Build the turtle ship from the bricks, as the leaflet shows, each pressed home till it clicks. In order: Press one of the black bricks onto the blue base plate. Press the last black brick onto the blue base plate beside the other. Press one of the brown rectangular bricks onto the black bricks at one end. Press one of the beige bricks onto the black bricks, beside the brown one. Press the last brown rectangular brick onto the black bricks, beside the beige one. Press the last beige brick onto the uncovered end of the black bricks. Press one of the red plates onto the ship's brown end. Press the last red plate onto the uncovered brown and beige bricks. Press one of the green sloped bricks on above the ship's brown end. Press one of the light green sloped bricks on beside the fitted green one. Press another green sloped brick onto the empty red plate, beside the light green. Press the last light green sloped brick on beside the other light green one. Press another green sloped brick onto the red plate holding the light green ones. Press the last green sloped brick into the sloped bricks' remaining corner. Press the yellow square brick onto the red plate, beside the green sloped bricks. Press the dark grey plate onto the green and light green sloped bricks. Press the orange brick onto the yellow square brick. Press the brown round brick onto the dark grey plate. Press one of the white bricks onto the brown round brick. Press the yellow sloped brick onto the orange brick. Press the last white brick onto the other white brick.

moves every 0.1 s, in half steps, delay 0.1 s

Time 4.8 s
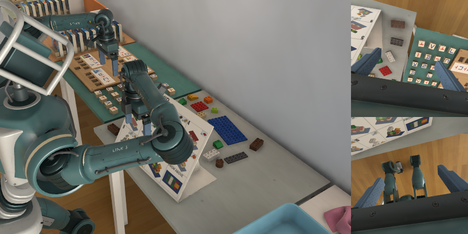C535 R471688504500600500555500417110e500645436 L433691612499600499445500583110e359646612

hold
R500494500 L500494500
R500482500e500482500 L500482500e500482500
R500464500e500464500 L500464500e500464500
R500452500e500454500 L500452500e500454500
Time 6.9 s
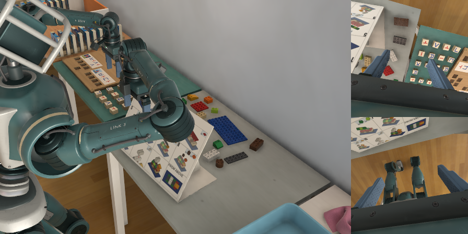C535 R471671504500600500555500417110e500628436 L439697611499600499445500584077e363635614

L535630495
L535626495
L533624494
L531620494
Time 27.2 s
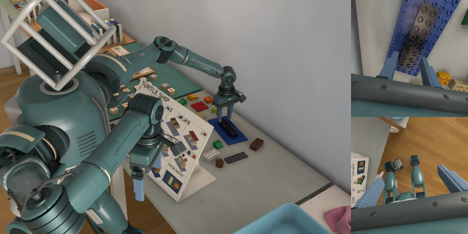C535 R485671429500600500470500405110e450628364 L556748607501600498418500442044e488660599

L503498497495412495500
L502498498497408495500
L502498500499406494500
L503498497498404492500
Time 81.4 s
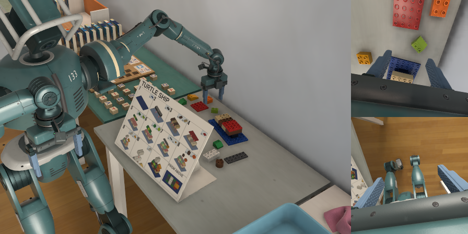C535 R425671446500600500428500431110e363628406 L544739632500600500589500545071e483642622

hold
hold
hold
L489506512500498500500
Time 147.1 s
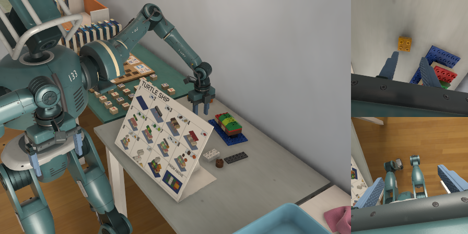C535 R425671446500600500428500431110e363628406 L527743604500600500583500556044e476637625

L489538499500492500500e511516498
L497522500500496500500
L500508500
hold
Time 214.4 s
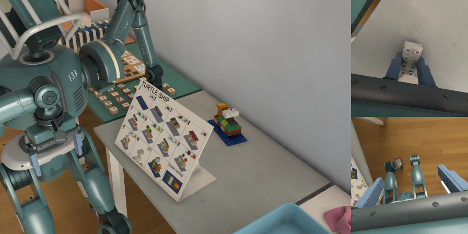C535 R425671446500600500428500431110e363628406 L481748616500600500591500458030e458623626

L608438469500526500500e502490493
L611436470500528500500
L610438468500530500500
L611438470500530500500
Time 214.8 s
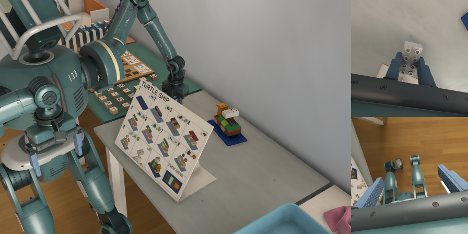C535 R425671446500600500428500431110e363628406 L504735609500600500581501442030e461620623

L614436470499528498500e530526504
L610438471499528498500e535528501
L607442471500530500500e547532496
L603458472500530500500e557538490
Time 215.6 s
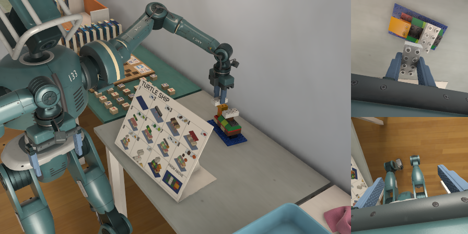C535 R425671446500600500428500431110e363628406 L550718597499600500549500413030e482635620

L552526487502516499500
L526522493502510499500
L509514498
L501508502
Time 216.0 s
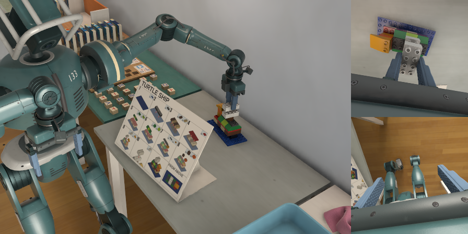C535 R425671446500600500428500431110e363628406 L559723594499600500539500408030e491644616

hold
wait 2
L503502500
L504506502
L503510500
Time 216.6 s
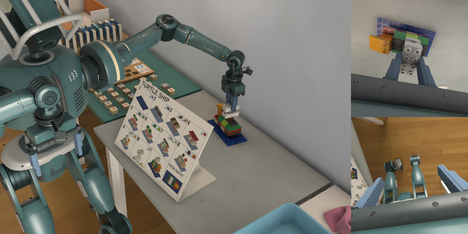C535 R425671446500600500428500431110e363628406 L560724594500600500539500408030e492645615

L499510498
L499508498
L497508500
L499510498
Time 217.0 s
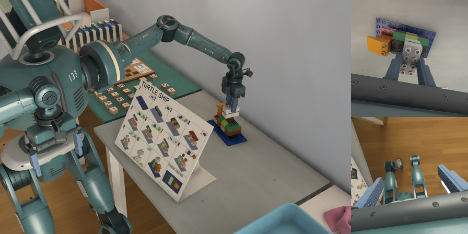C535 R425671446500600500428500431110e363628406 L560726594500600500539500408030e492645615

L500514500
L500520500
L500526500
L500530500
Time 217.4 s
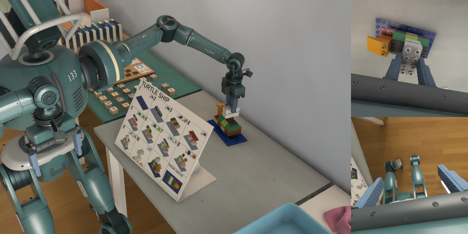C535 R424671446500600500428500431110e363628406 L560726594500600500539500408030e492646615

L500534500
L500534500
L500536500
hold
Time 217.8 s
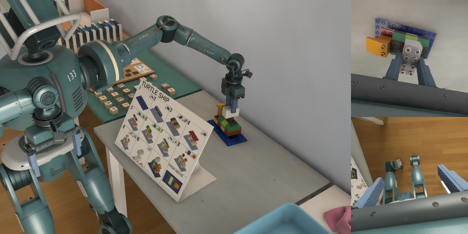C535 R424671446501600500428500431110e363628406 L560727594501600500539500408030e493646615

L499534498
hold
hold
L499520498
L499506498
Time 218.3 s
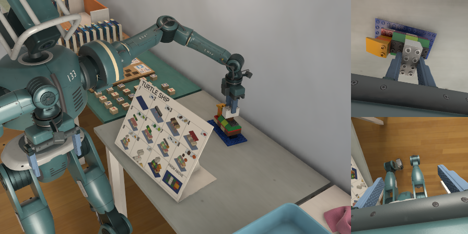C535 R424671446501600500428500431110e363628406 L560727594501600500539500408030e493646615

L499502498
L499500498500500503510
L499500498498500501509
L498500501
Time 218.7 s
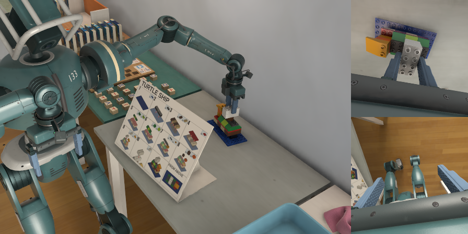C535 R425671446500600500428500431110e363628406 L560727594500600500539500408038e493646615

hold
L500496500
L500484500
L497470500
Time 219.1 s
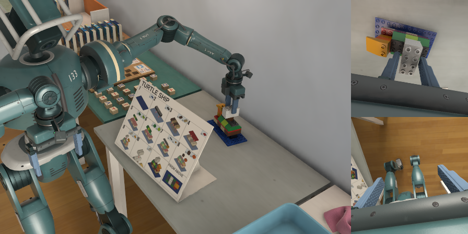C535 R425671446500600500428500431110e363628406 L560727594500600500539500408039e492645615

L483458496
L463452487
L429454477502500499500e449450526
L402462469e433442529
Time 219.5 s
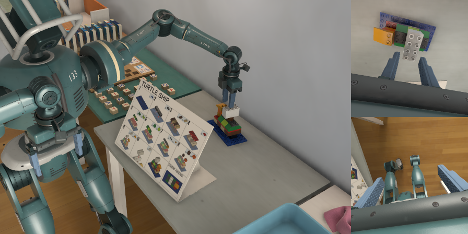C535 R425671446500600500428500431110e363628406 L552716592500600500539500408039e485637619

L393468468e432444525
L400472470
L427482476
L456490486
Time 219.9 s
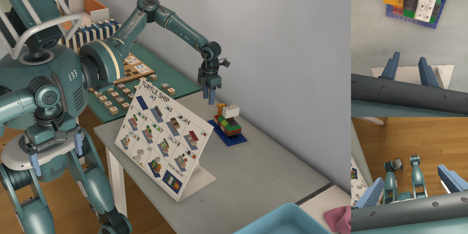C535 R425671446500600500428500431110e363628406 L533711586501600500539500408039e474628622

L479496494
L493498498
hold
hold
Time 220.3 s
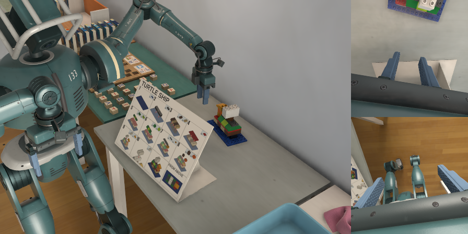C535 R425671446500600500428500431110e363628406 L529709585500600500539500408039e470626623

hold
hold
hold
hold
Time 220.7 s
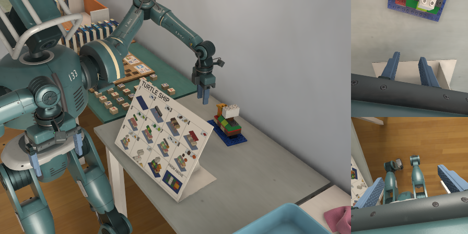C535 R425671446500600500428500431110e363628406 L529710585500600500539500408039e470626623

hold
hold
hold
hold
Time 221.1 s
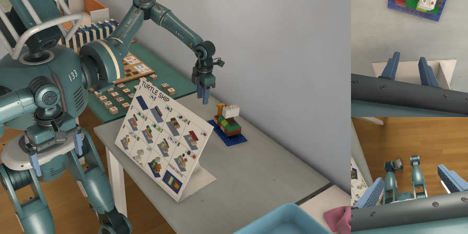C535 R425671446500600500428500431110e363628406 L529710585500600500539500408039e470626623

done
